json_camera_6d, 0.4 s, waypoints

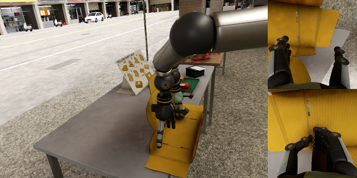R 265 145 1102, 22 92 32, -44 39 -81, 0, tips 0 -5 139, 23 12 147, 0 9 145, -23 6 144. L 130 191 810, 6 93 36, -40 35 -85, 126, tips 0 76 145, 23 -74 147, 0 -74 147, -23 -74 147. Base. Camera 614, -9 -92 -39
{"right": {"position": [0.265, 0.145, 1.102], "rotation": [0.871, -0.042, -0.490, -0.437, 0.389, -0.811], "gripper": 0.000, "thumb": [0.000, -0.005, 0.139], "index": [0.023, 0.012, 0.147], "middle": [0.000, 0.009, 0.145], "ring": [-0.023, 0.006, 0.144]}, "left": {"position": [0.130, 0.191, 0.810], "rotation": [0.913, 0.091, -0.397, -0.403, 0.349, -0.846], "gripper": 0.126, "thumb": [0.000, 0.076, 0.145], "index": [0.023, -0.074, 0.147], "middle": [0.000, -0.074, 0.147], "ring": [-0.023, -0.074, 0.147]}, "base": [0.000, 0.000, 0.000]}

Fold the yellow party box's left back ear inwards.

{"right": {"position": [0.268, 0.157, 1.106], "rotation": [0.869, -0.054, -0.491, -0.433, 0.396, -0.810], "gripper": 0.000, "thumb": [0.000, 0.015, 0.128], "index": [0.023, -0.005, 0.139], "middle": [0.000, -0.006, 0.138], "ring": [-0.023, -0.005, 0.139]}, "left": {"position": [0.082, 0.250, 0.746], "rotation": [0.913, 0.084, -0.400, -0.403, 0.344, -0.848], "gripper": 0.126, "thumb": [0.000, 0.075, 0.145], "index": [0.023, -0.074, 0.147], "middle": [0.000, -0.074, 0.146], "ring": [-0.023, -0.073, 0.147]}, "base": [0.000, 0.000, 0.000]}
